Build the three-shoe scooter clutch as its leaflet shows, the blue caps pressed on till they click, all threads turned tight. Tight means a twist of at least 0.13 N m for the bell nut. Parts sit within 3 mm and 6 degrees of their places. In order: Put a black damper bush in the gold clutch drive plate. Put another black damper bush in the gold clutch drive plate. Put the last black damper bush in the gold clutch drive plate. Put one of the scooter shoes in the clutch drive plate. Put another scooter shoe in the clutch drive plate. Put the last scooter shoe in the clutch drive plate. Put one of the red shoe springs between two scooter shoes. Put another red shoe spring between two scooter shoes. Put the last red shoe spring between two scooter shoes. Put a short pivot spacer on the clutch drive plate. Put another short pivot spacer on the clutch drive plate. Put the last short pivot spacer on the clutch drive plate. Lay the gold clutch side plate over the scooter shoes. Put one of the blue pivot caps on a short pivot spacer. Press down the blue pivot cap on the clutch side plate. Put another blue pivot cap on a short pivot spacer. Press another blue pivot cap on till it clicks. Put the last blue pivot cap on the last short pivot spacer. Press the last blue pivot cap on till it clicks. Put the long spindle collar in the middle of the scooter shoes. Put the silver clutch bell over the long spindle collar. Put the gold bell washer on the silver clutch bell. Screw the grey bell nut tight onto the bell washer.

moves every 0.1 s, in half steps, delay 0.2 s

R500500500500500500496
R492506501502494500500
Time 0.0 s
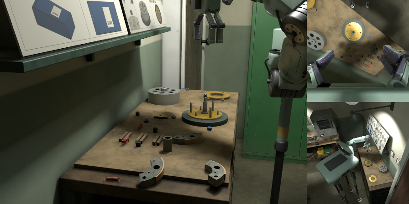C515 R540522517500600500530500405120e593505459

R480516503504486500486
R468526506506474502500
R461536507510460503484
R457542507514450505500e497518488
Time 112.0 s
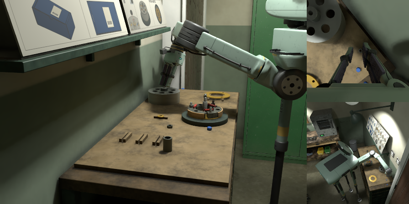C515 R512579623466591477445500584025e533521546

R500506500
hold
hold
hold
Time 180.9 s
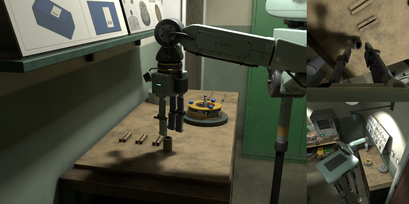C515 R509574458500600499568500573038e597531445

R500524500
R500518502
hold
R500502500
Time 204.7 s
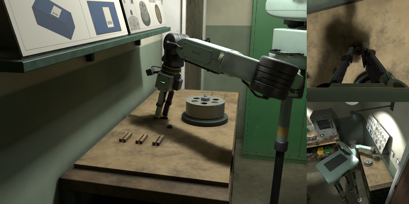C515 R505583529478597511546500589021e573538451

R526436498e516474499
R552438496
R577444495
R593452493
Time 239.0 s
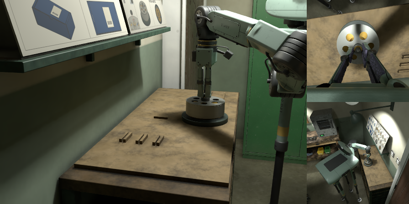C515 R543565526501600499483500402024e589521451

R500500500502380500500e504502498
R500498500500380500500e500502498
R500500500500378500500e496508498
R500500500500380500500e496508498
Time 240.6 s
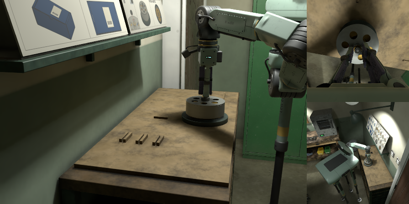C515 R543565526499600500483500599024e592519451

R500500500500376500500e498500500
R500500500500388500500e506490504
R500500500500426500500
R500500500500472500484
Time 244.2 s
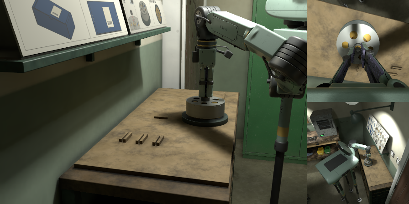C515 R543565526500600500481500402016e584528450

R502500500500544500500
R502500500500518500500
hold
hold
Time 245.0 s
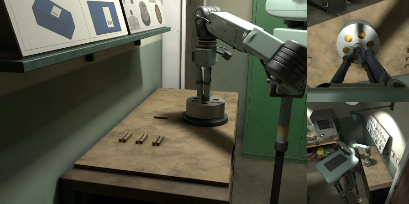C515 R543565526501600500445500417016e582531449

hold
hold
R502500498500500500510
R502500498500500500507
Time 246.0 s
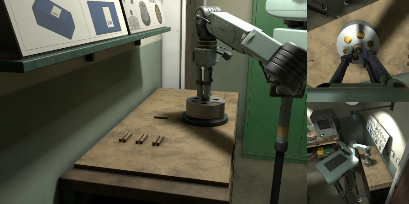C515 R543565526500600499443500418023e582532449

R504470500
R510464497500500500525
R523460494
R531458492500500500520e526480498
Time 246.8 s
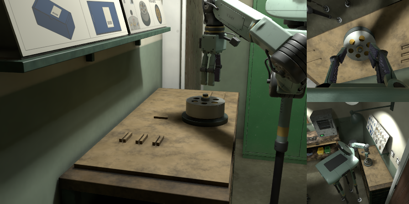C515 R551552524500600500443500418064e588526449

R514488497
hold
R500500500
hold
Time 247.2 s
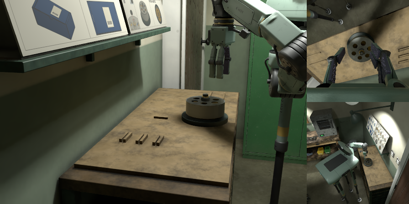C515 R555548523501600500443500418070e590525449

hold
hold
hold
hold
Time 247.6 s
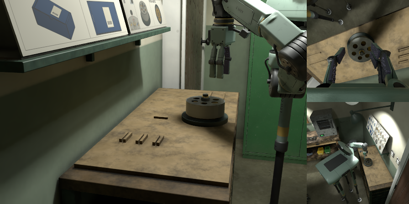C515 R555548523501600499443500418070e590525449

hold
hold
hold
hold
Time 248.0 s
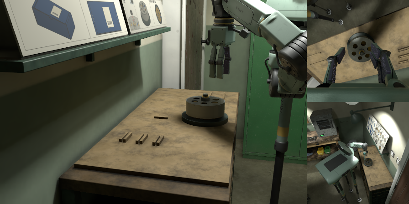C515 R555548523501600500443500418070e590525449

done
